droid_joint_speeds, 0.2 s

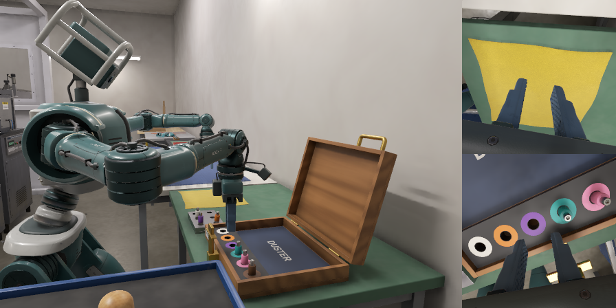R joints 83 57 -81 110 88 -95 57, 433 -252 92, 0 0 -100, -8 -100 0, 30. L joints 102 75 -101 93 108 -87 104, 435 398 113, -2 -25 -97, 100 -6 -1, 30. Torso joints 339. Base. Camera 307 -991 387, 17 97 -15, 99 -17 1

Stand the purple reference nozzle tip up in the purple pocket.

[-0.05, -0.39, -0.03, 0.28, -0.07, 0.02, 0.44, 0.73, -0.02, 0.01, -0.01, 0.01, -0.01, 0.03, 0.00, 0.72, 0.013, 0.000, 0.000, 0.00]
